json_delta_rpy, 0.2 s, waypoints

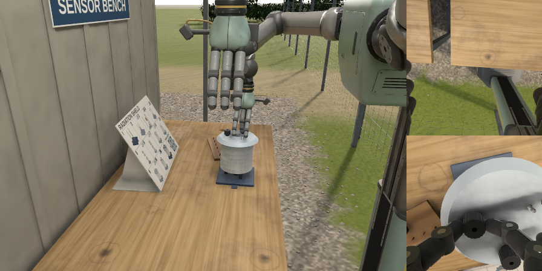R 431 -219 207, 2 4 -100, 12 99 4, 20, tips 0 -20 144, 23 78 145, 0 18 146, -23 78 145. L 448 353 496, 0 0 -100, 0 -100 0, 126, tips 0 76 145, 23 -74 147, 0 -74 147, -23 -74 147. Base. Camera 396 996 660, 15 -91 -38, -99 -16 0

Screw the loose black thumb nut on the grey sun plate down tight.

{"right": {"position": {"x": -1.4, "y": 0.5, "z": 0.4}, "rotation": {"roll": 0.0, "pitch": 0.0, "yaw": 20.5}, "thumb": {"thumb_x": 0.0, "thumb_y": 0.7, "thumb_z": -0.3}, "index": {"index_x": 0.0, "index_y": -0.4, "index_z": 0.2}, "middle": {"middle_x": 0.0, "middle_y": 0.0, "middle_z": -1.0}, "ring": {"ring_x": 0.0, "ring_y": -0.1, "ring_z": 0.1}}, "left": {"position": {"x": 0.0, "y": -0.2, "z": 0.0}}, "base": {"forward": -0.1, "left": -0.1, "turn_left": 0.0}}
